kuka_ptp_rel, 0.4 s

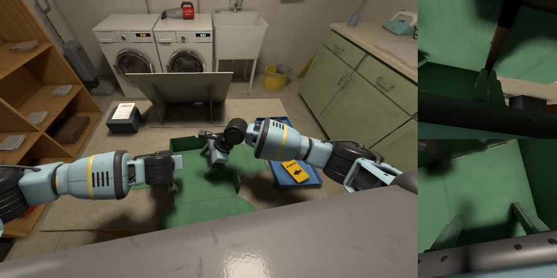R joints 70 32 -72 95 75 -61 -35, 466 -53 18, 2 52 -86, 100 -3 0, 90. L joints 86 28 -100 110 24 -78 -87, 491 78 38, 61 -3 -79, 4 100 0, 3. Torso joints 464. Base. Head -10 52. Camera 149 -14 575, 61 -11 -78, -18 -98 0

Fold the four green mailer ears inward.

R: PTP_REL {A1 3.52, A2 3.31, A3 1.93, A4 5.19, A5 3.19, A6 -4.44, A7 2.29}
R: GRIP(82.8)
L: PTP_REL {A1 -0.96, A2 -0.12, A3 -0.58, A4 -0.13, A5 -1.24, A6 0.16, A7 0.69}
L: GRIP(4.0)
